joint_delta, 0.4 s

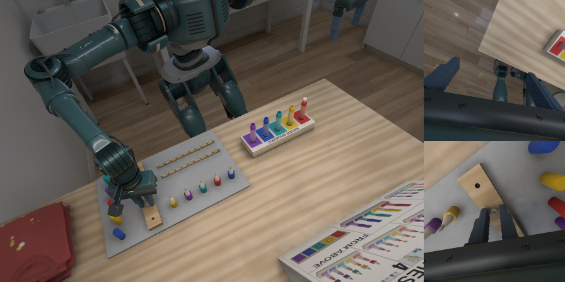R joints 103 78 -122 87 -86 71 -141, 415 -515 41, 0 -1 -100, -52 -85 1, 18. L joints 104 54 -88 98 -80 102 -135, 463 278 244, 0 0 -100, 0 -100 0, 110. Torso joints 363. Base. Camera 829 -492 640, -57 32 -75, 62 77 -14

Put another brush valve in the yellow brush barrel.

R493497499497501492500500 B500500500
